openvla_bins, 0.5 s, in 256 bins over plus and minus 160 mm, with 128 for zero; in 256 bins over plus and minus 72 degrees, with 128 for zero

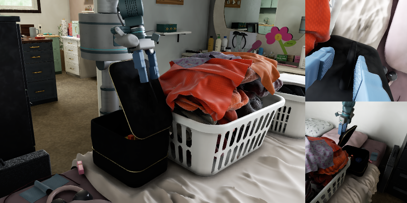R -26 -79 934, 19 98 12, -68 22 -70, 39. Camera 647, 2 -95 -32

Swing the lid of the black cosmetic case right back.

91 60 138 116 132 115 112
